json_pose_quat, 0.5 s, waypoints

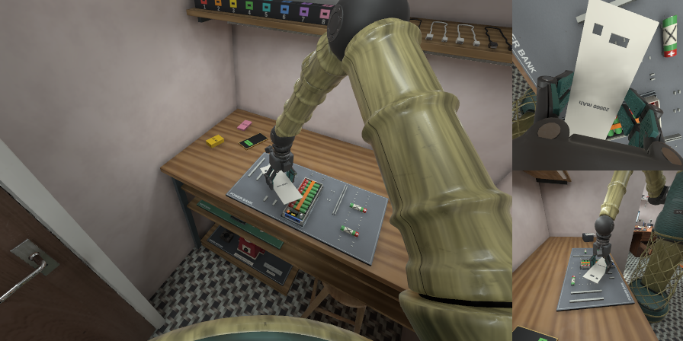R 816 -155 78, -1 -3 -100, 33 -94 3, 83. Base. Camera 133 -6 797, 72 -5 -69, -7 -100 0
{"arm": {"position": [0.816, -0.155, 0.078], "rotation": [0.014, 0.986, 0.167, -0.005], "gripper": 0.083}, "base": [0.000, 0.000, 0.000]}

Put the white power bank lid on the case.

{"arm": {"position": [0.799, -0.180, 0.077], "rotation": [0.011, 0.896, 0.445, -0.001], "gripper": 0.078}}
